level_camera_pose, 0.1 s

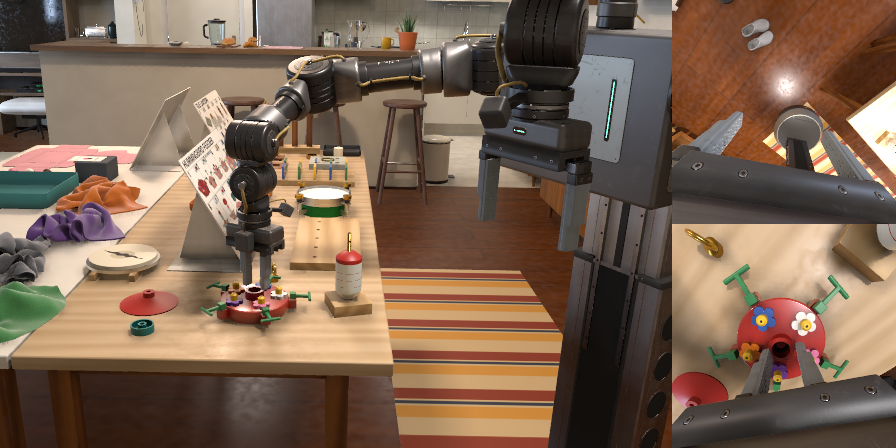R -153 530 1259, 1 100 0, 86 0 -50, 33. L 216 228 717, 0 100 0, -52 0 85, 110. Base. Camera 597, 0 31 95, 100 -2 0
R462632565501600500586500450033 L554557429500600500448500585110 B500500500

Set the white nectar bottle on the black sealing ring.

R461632565501600500586500450034
